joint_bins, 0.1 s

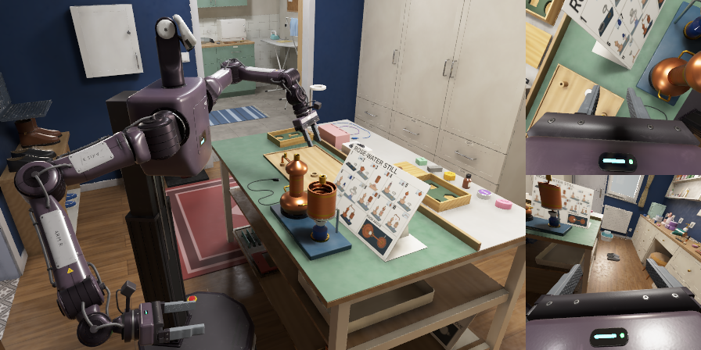R joints 97 140 -136 92 -3 66 -153, 226 -541 964, 90 40 -18, 44 -84 32, 110. L joints 125 79 -124 110 -65 2 -100, 505 358 1049, 38 -14 -91, -62 -77 -14, 45. Torso joints 782. Base. Camera 476 -1133 1634, -12 89 -45, 99 12 -3

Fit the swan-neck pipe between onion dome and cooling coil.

128 128 128 128 128 128 128 255 127 135 128 123 123 127 108 105 128 128 128 128
